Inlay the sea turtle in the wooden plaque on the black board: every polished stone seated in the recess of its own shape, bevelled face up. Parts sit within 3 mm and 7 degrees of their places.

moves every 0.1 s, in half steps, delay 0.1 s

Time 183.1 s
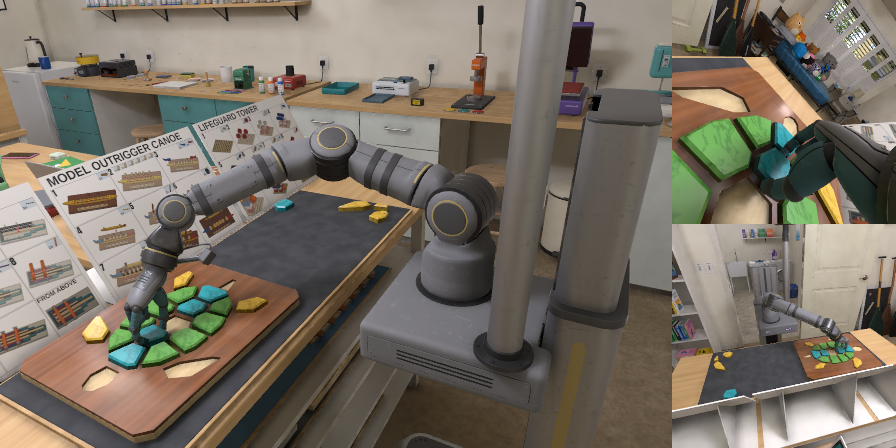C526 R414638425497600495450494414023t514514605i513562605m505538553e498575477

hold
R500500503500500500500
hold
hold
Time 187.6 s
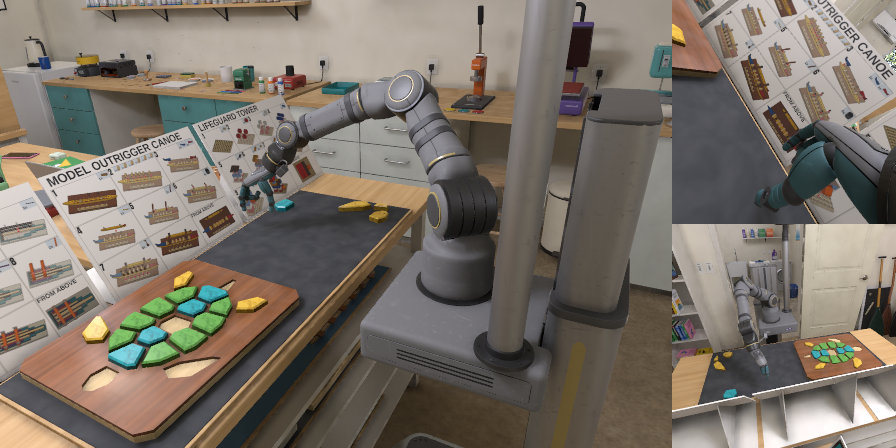C526 R448628540500600499403500524041t513503605i513576606m505537562e538555499

R547512655502550499500
R542524641502546499500
R533538612503536500500
R525546581503528500500
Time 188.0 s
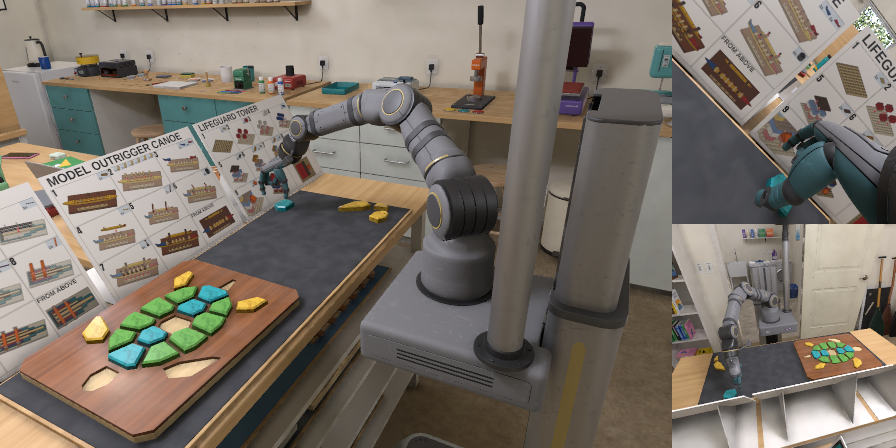C526 R456630565500600499413500550041t513503605i513576606m505537562e535563503

R513544549
R507536526
R501522510
hold
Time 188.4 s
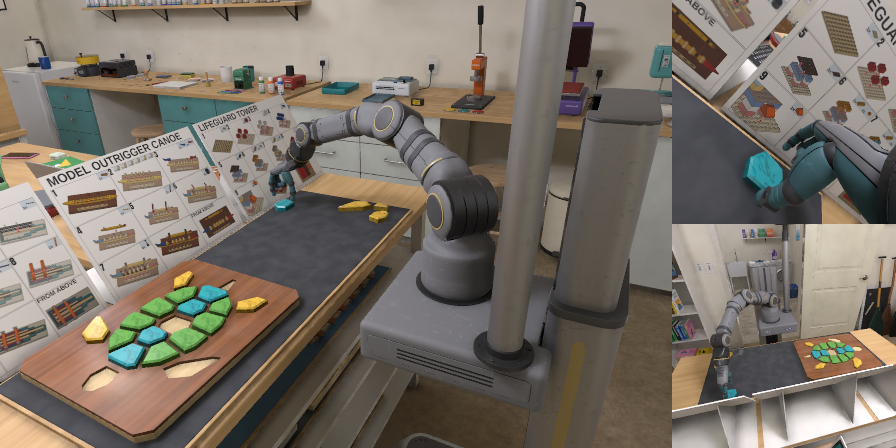C526 R459637576500600500420500560041t513503605i513576606m505537562e532571505

hold
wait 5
R499500498
hold
hold
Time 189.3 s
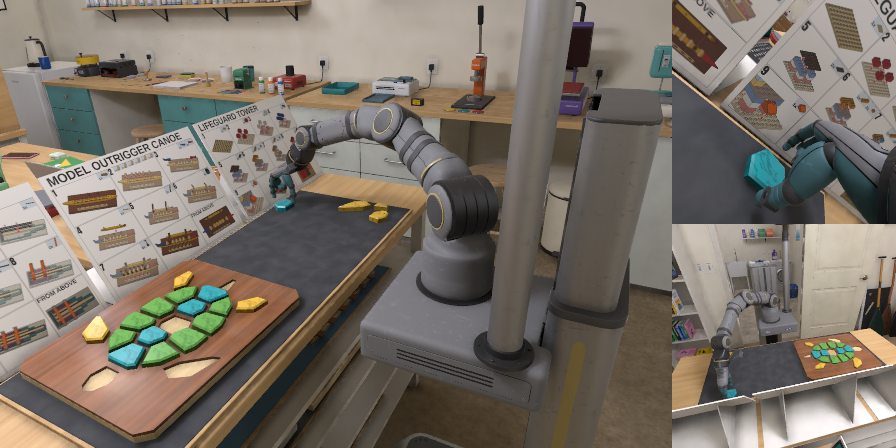C526 R459638576500600500420500560041t513503605i513576606m505537562e532572505

R500516497t500505500i500496500
R500530497
R502530499t500505500i500496500
Rt500504500i500496500
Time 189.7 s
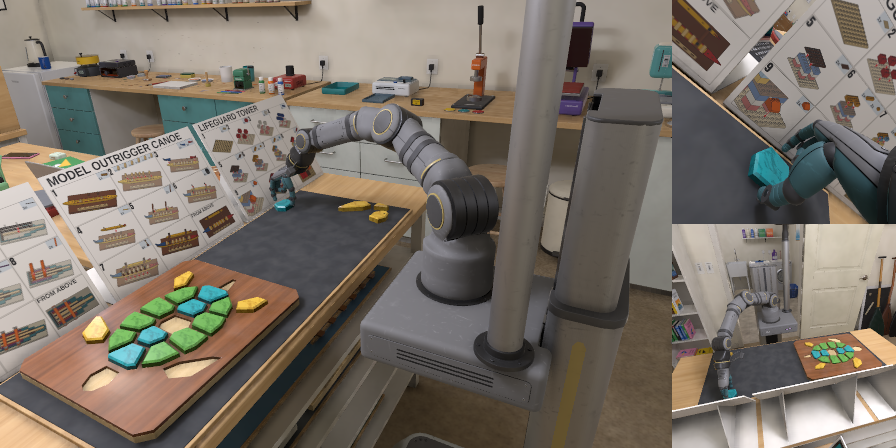C526 R459641576500600500420500560035t513507605i513572606m505537562e532572506

Rt500503500i500496500
R500500500t500503500i500496500
Rt500504500i500496500
Rt500504500i500495500
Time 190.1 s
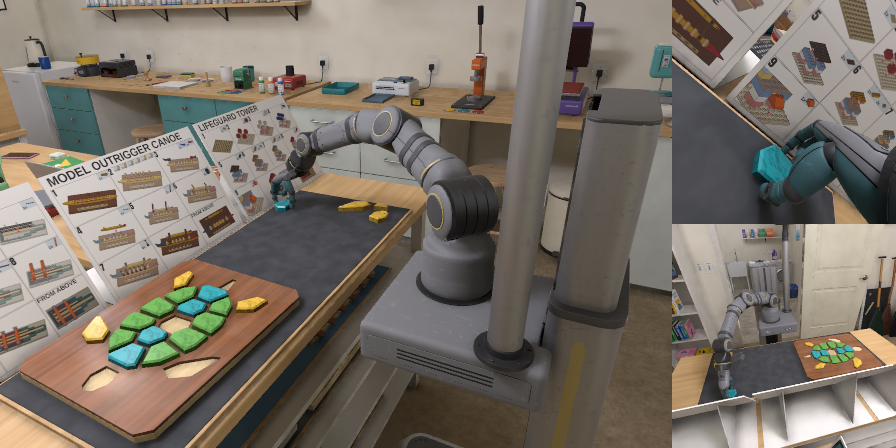C526 R459642576500600500420500560029t512511605i513568606m505537562e532573506

Rt500504500i500495500
Rt501500500i500498500
Rt501505499i501494499
Rt501511498i501489498m500500497
Rt500514498i501486497
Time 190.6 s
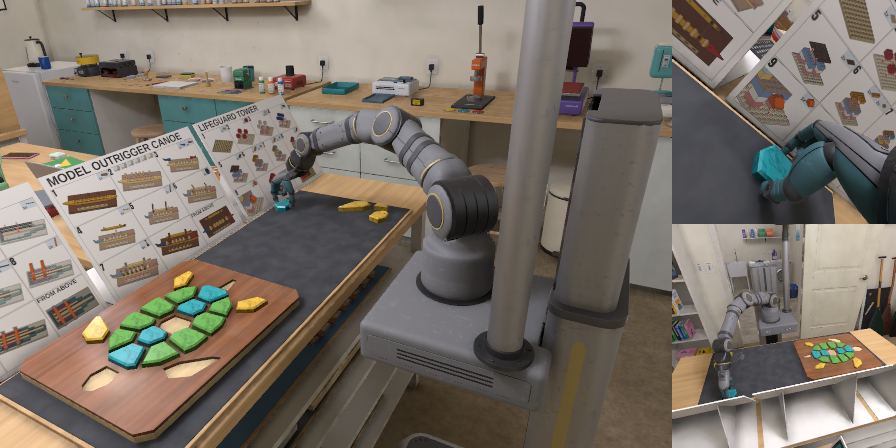C526 R459642576500600500420500560026t513512604i513565606m505537562e532573506

hold
Rt501515498i502486498m500500497
hold
R499488498m500500497
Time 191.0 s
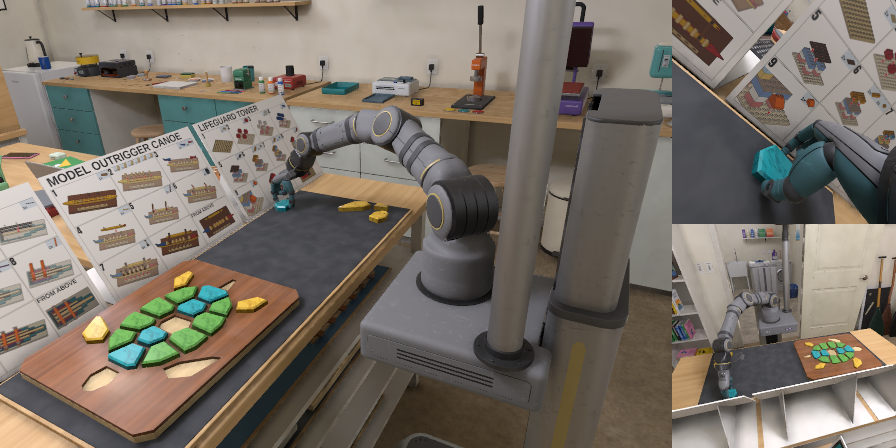C526 R459642576500600500420500560024t513514604i513564605m505537558e532573506

R499470498
R495452485500496500500i501485497m500500498
R492440470500490500500
R484438442500480500500m500500498
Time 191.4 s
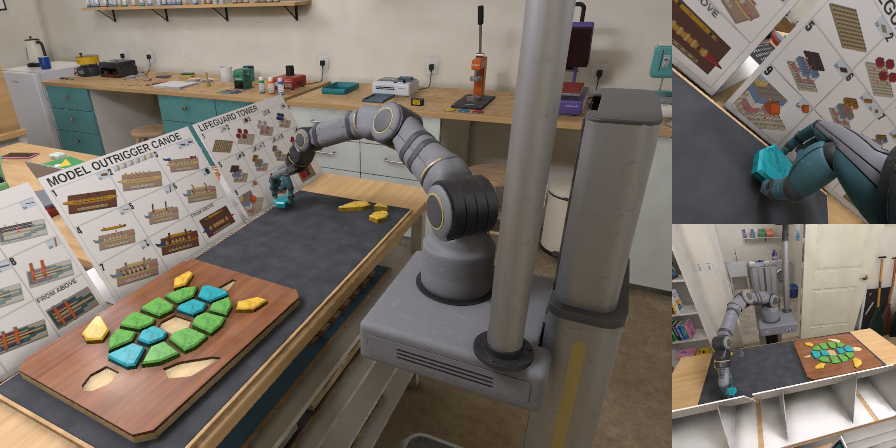C526 R459636574500600500419500559024t513514604i513564606m505537555e532569505

R477444412500470500500
R469456381497460500500
R462472355497450500500e533448480
R458486341499444498500e530458482
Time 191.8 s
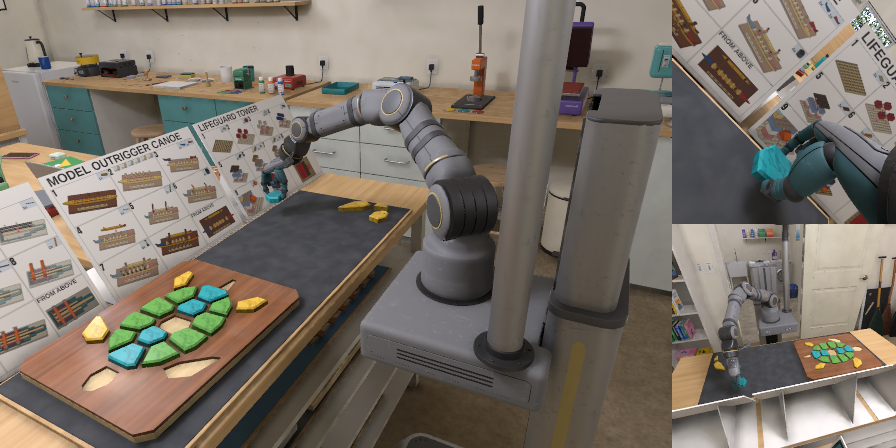C526 R454629558500600500409500542024t513514604i513564606m505537554e537559501

R454494331500442500500
R453498329500442500500
R454500328497442500500
R454500328497440500500
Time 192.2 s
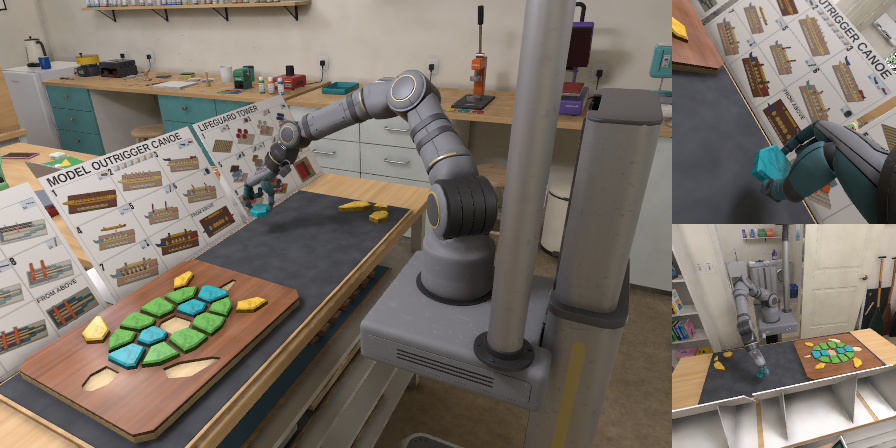C526 R448628534500600501401500516024t513514604i513564606m505537554e539555499

R454500328497440500500
R453498329500440500500
R453498329500440500500
R453498329500440500500
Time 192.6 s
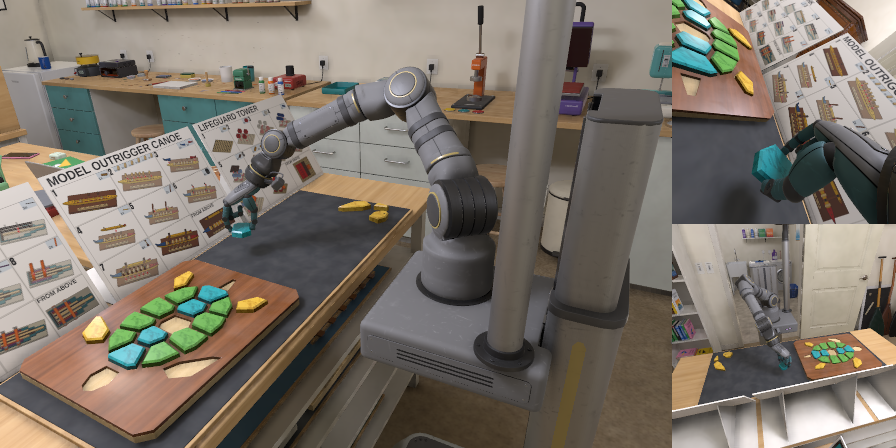C526 R440628507500600500402500482024t513514604i513564606m505537554e537553497

R454500331497442500500
R456500329497442500500e441526490
R456500329497442500500e434530485
R454498331498442501500e425534477
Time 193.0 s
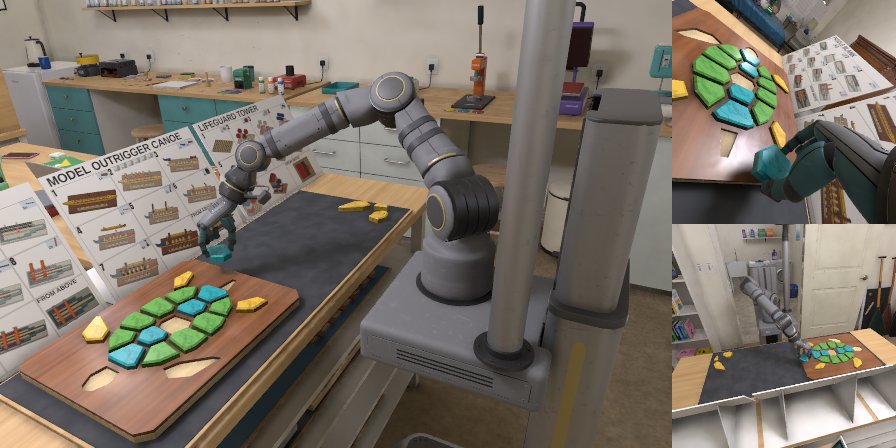C526 R432628475500600500415500448024t513514604i513564606m505537554e527556495

R454498331500442500500e417538468
R457498337500444500500e414540458
R460498347500448500500
R467506370498456501500
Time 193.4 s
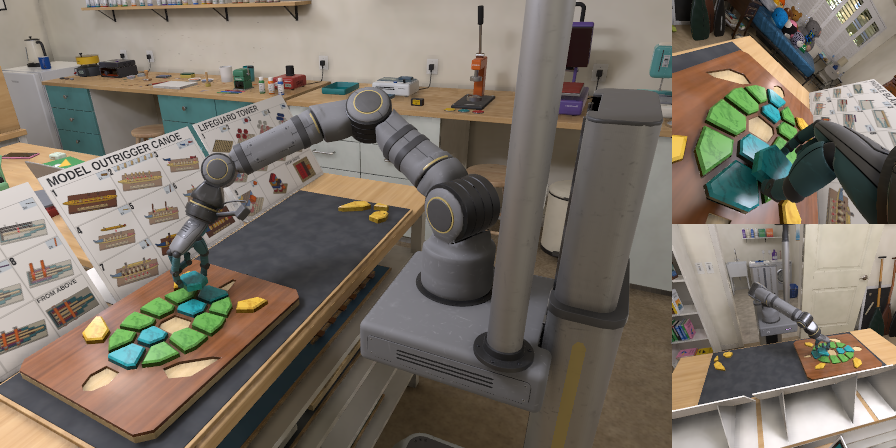C526 R426628452501600500432501426024t513514604i513564606m505537554e517561491

R475522400498466501500
R483532435498476501500
R491534465
R497526484
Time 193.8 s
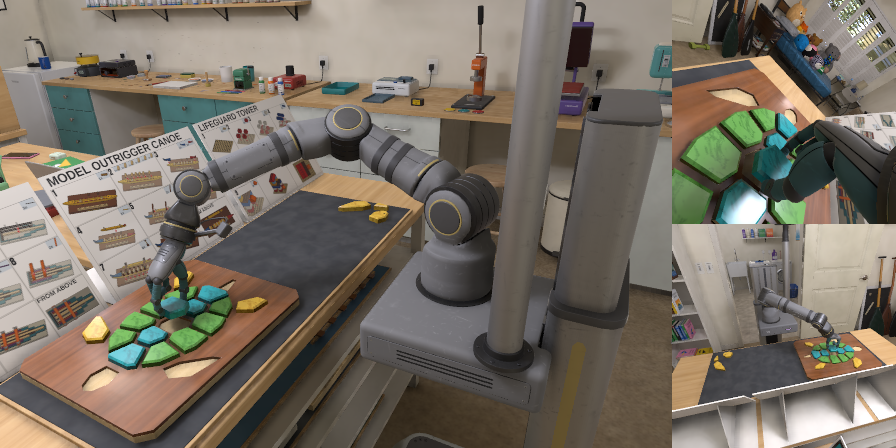C526 R421633435500600500448500414024t513514604i513564606m505537554e505568483

hold
hold
hold
hold
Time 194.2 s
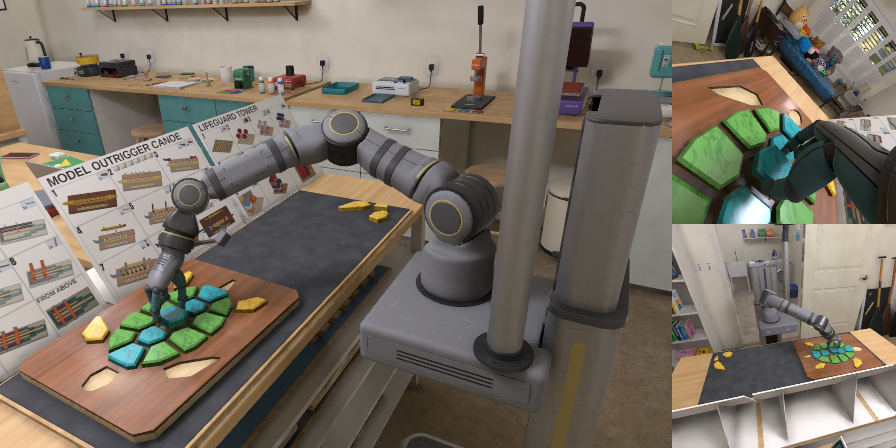C526 R421635435500600500449500414024t513514604i513564606m505537554e504569483

hold
hold
hold
R501498504
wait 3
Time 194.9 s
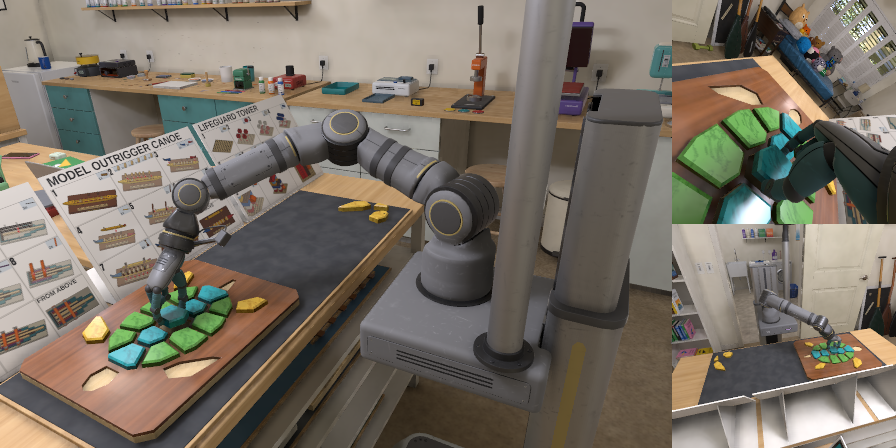C526 R421635435500600500449500414024t513514604i513564606m505537554e504569483

hold
R501508502
R503516500
R501518502
R501512502
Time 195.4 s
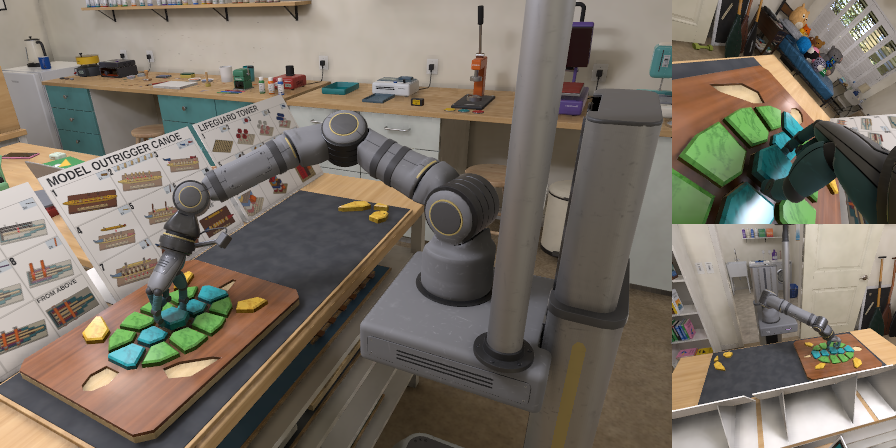C526 R421636435500600500449500414024t513514604i513564606m505537554e504570483

R501506502500498500500
R503500500t500514498m500501499
R503500503500500500500
R501500504500504500500
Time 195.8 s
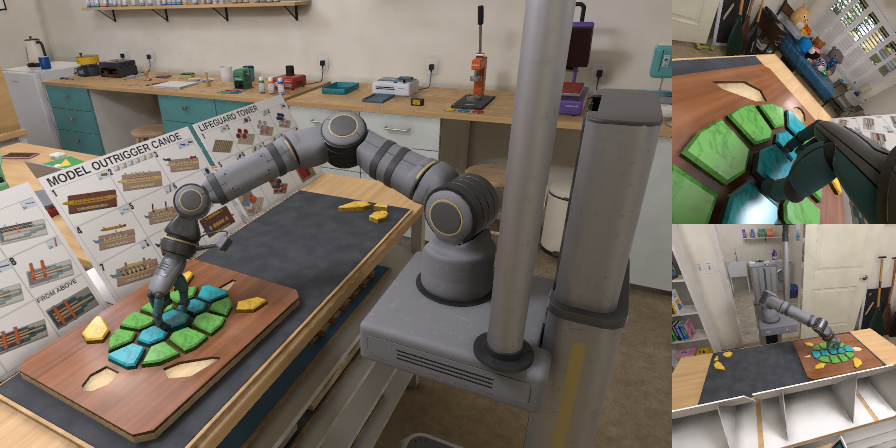C526 R421637435500600500449500414024t513514605i513564606m505538553e504571483

hold
R501500502500500500500
hold
hold
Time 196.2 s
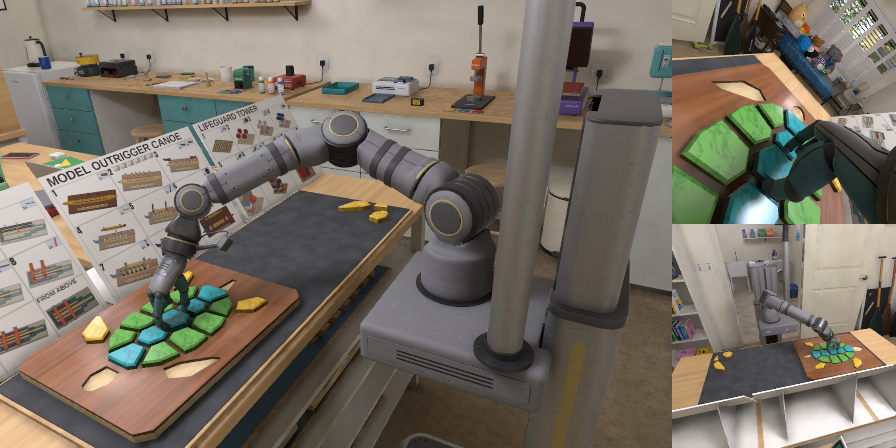C526 R421637435500600500448500414024t512514605i513564606m505538553e504570483

hold
Rt500510498i501489498
Rt500504500i500496500
Rt500499500i500501500
Rt500498500i500501500
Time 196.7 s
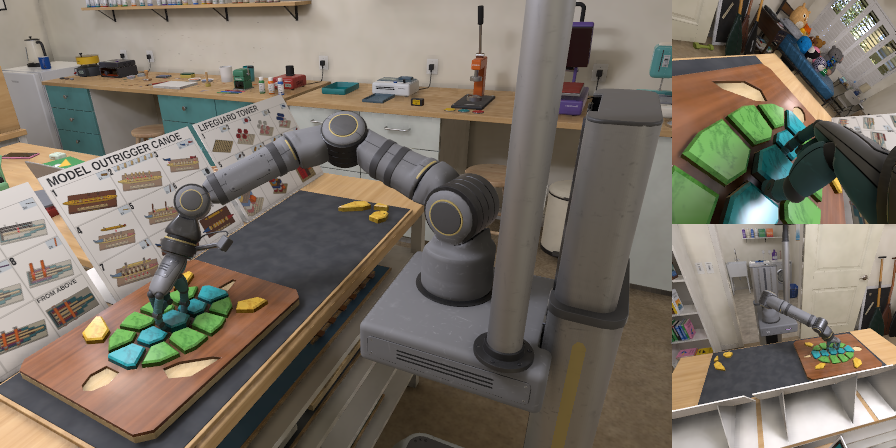C526 R421637435500600500449500414025t512514605i512565606m505538553e504570483

Rt500497500i500501500
hold
Ri500501500
R500498500
R500492500t500496500
R500476500t500495500i500502500
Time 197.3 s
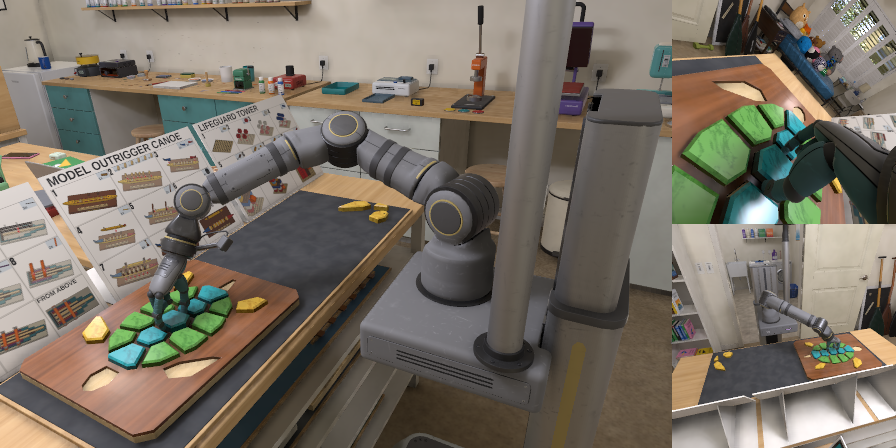C526 R421637435500600500449500414026t512514604i513566606m505538553e504570483

R501462502
R501464502t500499500m500500501
Rt500502500i500499500m500499505
hold
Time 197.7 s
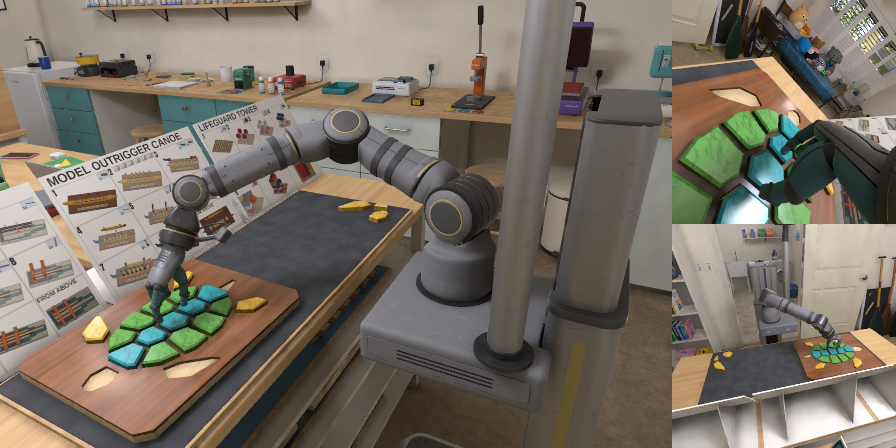C526 R421633435500600500449500414030t512510604i512567606m505538553e505568483

Rm500500505
Rm500500505
hold
R506490510500504500500t500495500i500506500m500499503
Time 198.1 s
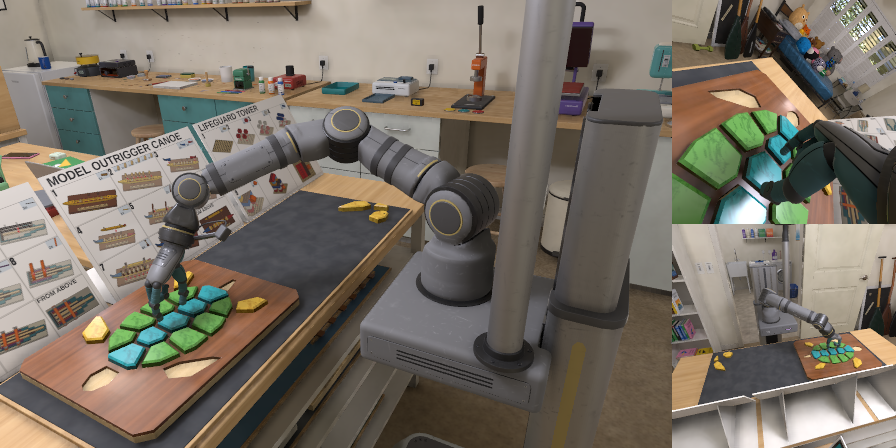C526 R421632435500600500449500414027t512512604i513566606m505537561e505568483

R518476527500514500500t500493500i500507500
R534470552500528500500m500500501
R552478579500544500500
R569488604500558500500
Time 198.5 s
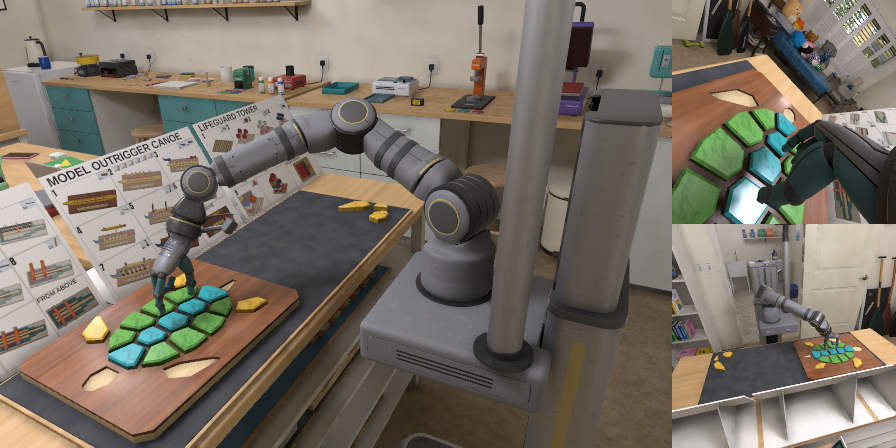C526 R424629440500600500441500419036t512506605i512573606m505536562e509564485

R584496625500570500500
R595500640500578500500
R600502646499582498500
R601502648499584498500
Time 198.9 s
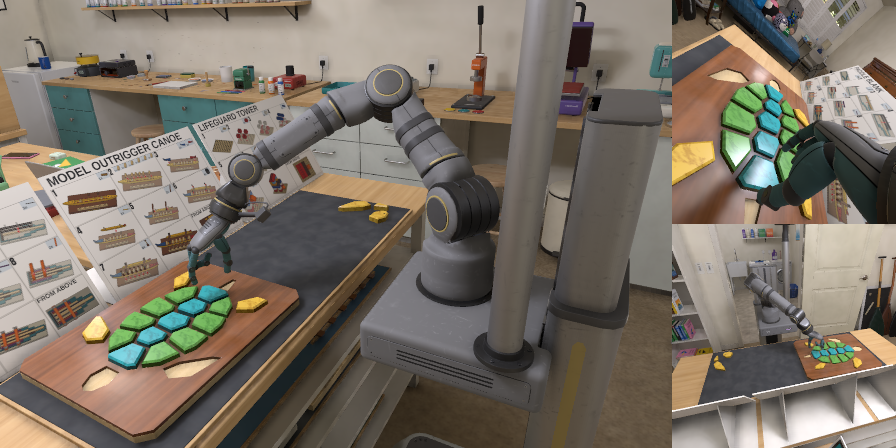C526 R437628460499600500415499447037t512505604i512573606m505537563e526550489

R600500649500584497500
R600500649500582497500
R600500649502582499500
R600500649502582499500
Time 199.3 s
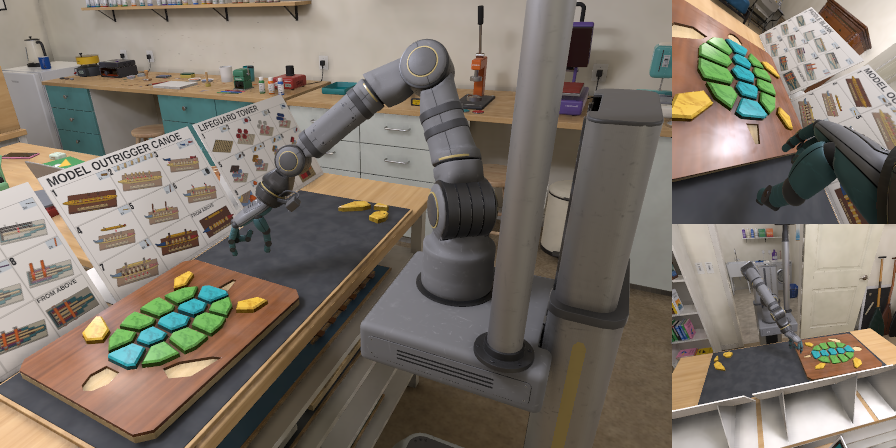C526 R454628484500600499400500491037t512505604i512573606m505537563e543539483

R601500648502584499500
R600500649500584500500
R598498648500584500500
R600498649500584500500
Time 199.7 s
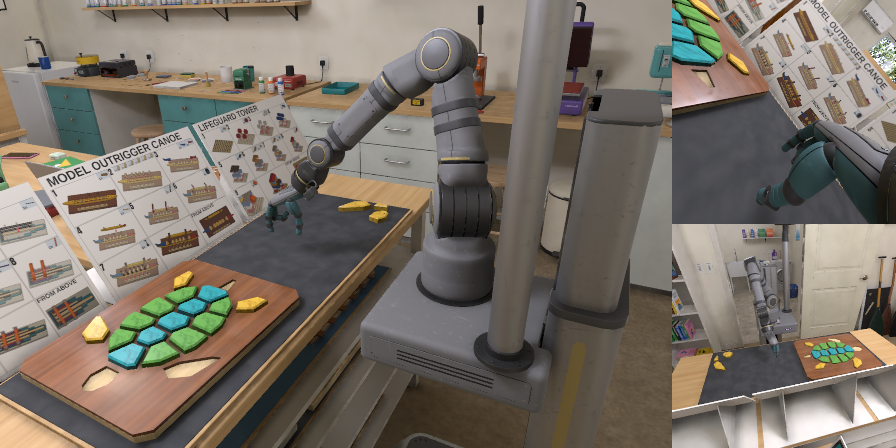C526 R470628508499600500407500537037t512505604i512573606m505537563e549533474

R598496648502584499500
R600496649502584499500
R598496650502584499500
R598494650502582499500
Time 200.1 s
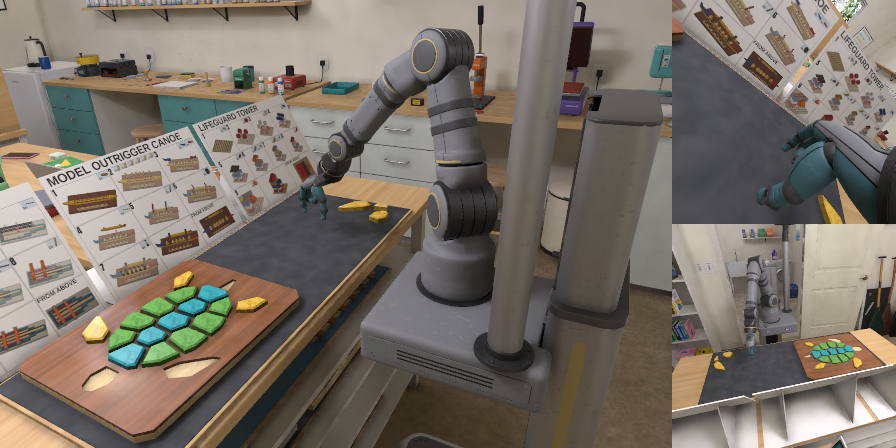C526 R486629531499600499434500576037t512505604i513573606m505537563e546531469

R599496652503582497500e448520526
R597504646502580496500
R591516639502576496500
R575530618502564496500
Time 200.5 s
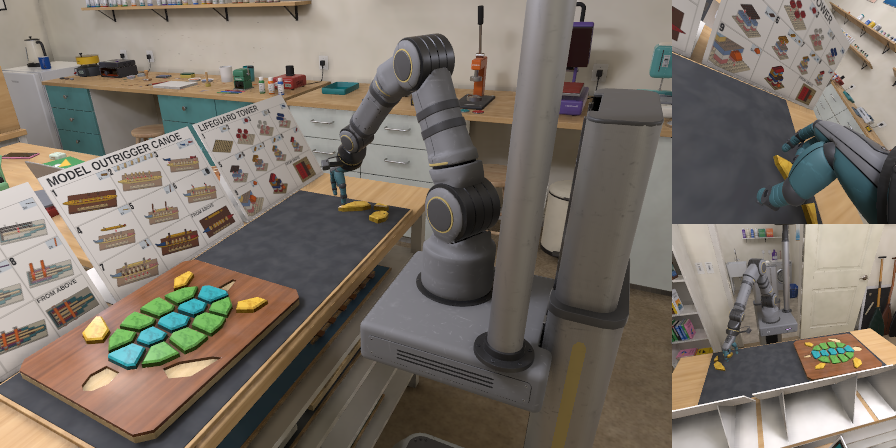C526 R502629555499600499475501597037t512505604i513573606m505537563e539534473

R557542591503550497500
R537544561503534497500
R519540534
R506528516
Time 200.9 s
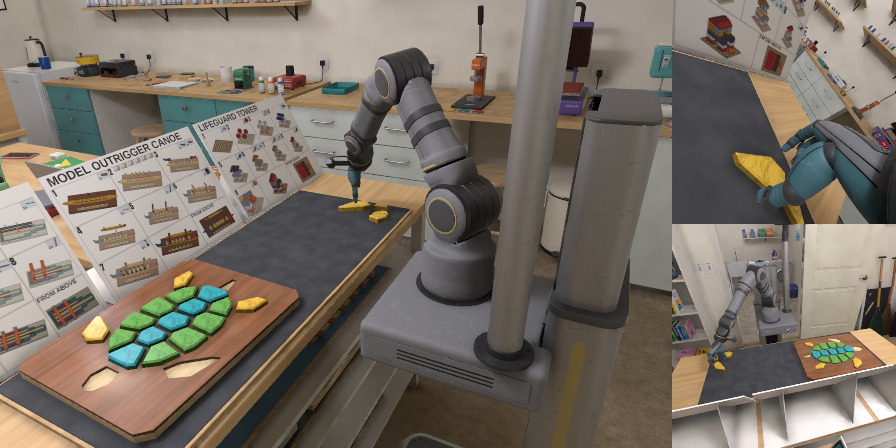C526 R511635569499600499502501600037t512505604i512573606m505537563e531541481

R502516506
hold
hold
hold
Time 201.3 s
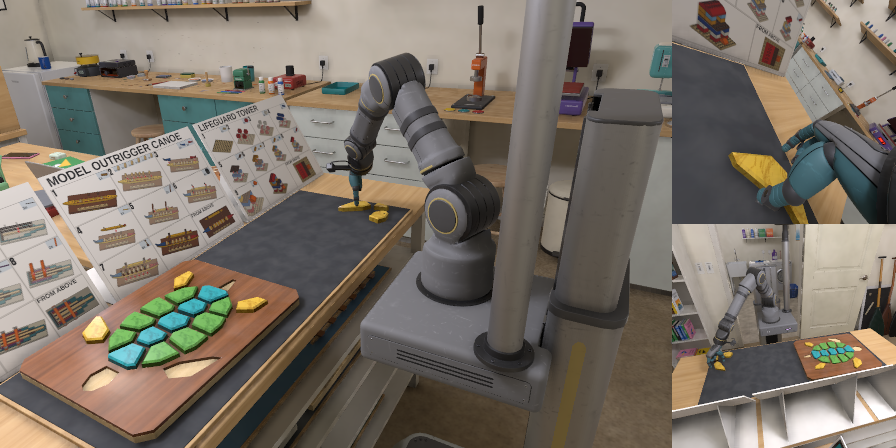C526 R512638570500600500504500600037t512505604i513573606m505537563e529544483

hold
hold
R497500500
R497502500
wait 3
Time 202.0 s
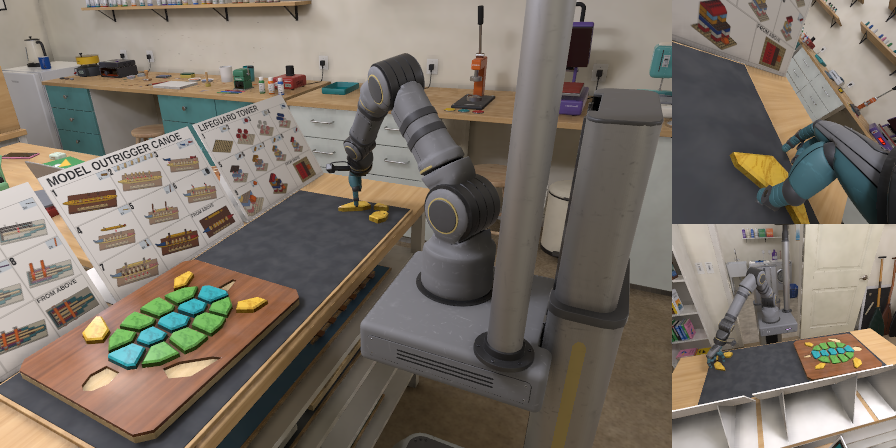C526 R511638570500600500504500600037t512505604i512573606m505537563e528544483

R499518498t500504500i500499500
R499532498500502500500t500506500i500497500
R499530498
Rt500504500i500497500
Rt500504500i500497500
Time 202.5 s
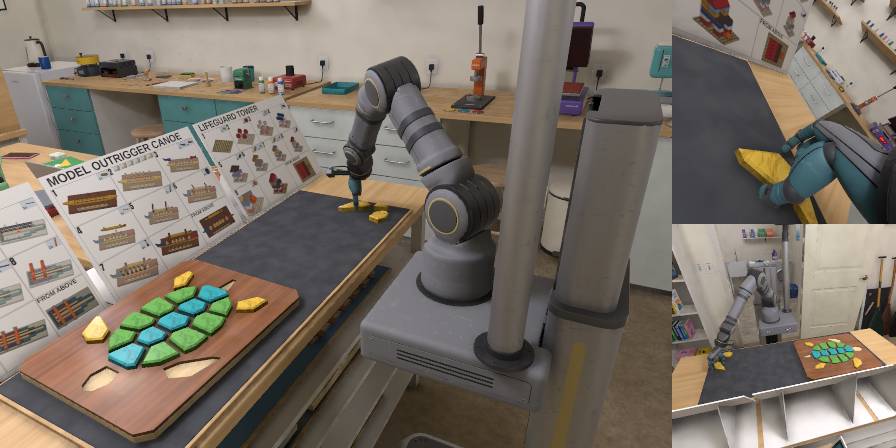C526 R511642570500600500504500600032t512510604i513571606m505537563e526546484

Ri500497500
Rt500503500i500496500
Rt500504500i500495500
Ri500495500
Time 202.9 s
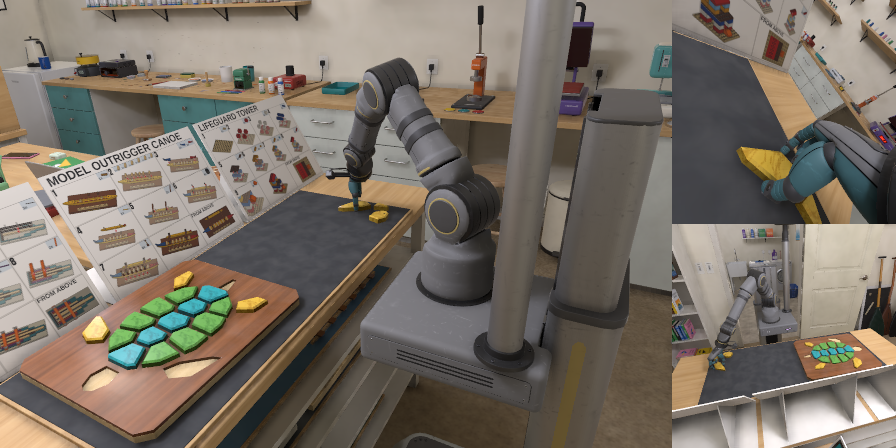C526 R511642570500600500505500600025t512514604i513566606m505537563e526546484

Rt500504500i500494500
Rt500499500i500496500
Rt501504499i501494499m500500499
Rt501510498i501489498m500500497
Rt501515497i501486497
Rm500500497
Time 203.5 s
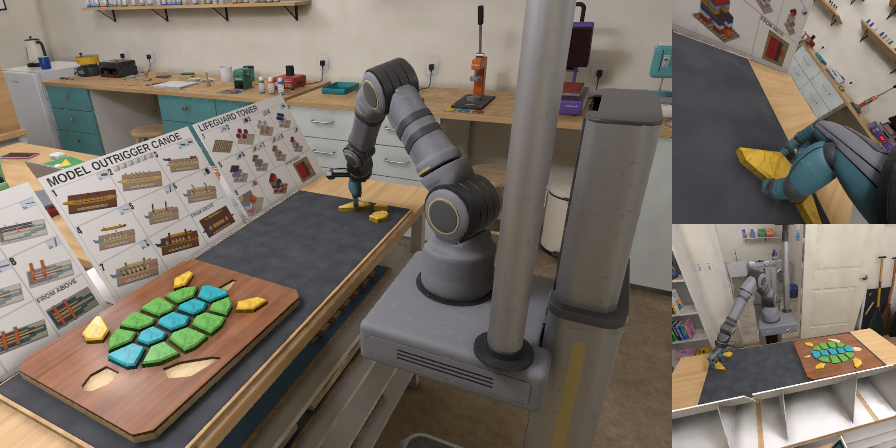C526 R511642570500600500505500600021t513515604i513562606m505537561e526546484

Rt501515497i502486497m500500497
R500488500
R499470498500498500500m500500497
R495452488500492500500
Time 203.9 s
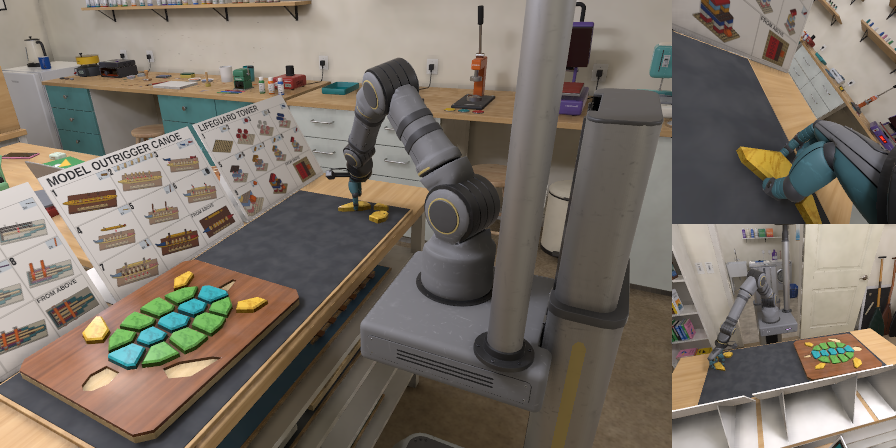C526 R511642570500600500505500600020t513516604i513561606m505537558e526546484

R486440472500484500500
R476440447500470500500m500500498
R463444421500454500500
R451456394500438500500
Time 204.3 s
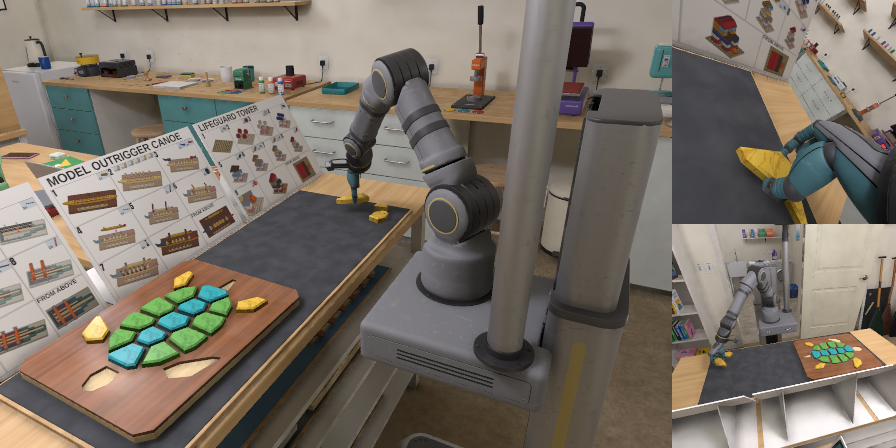C526 R510634566500600500497500600020t513516604i513562606m506537555e531540480

R440472372500426500500m500501498
R432486360500418500500
R431494356499416498500
R431498359499416498500
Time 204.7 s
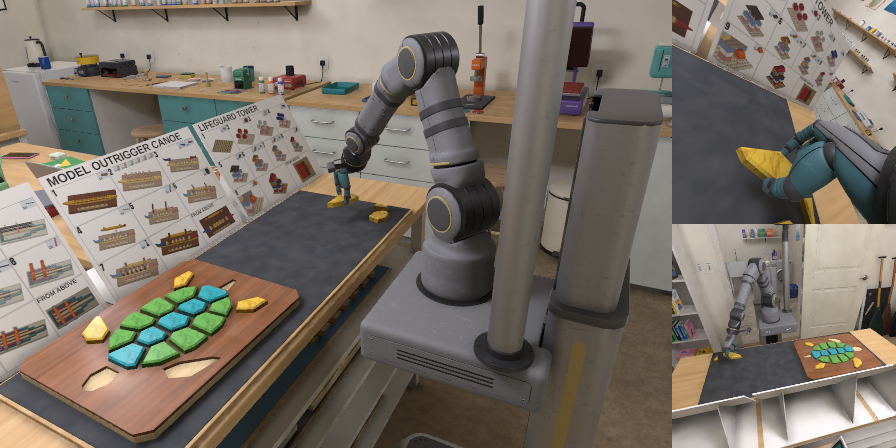C526 R501629548500600500461500592021t513516604i513562606m506538553e542532471

R430498357499416498500e565490489
R427498357498414501500e561498500
R426496356498412501500e556504513
R424496354500412503500
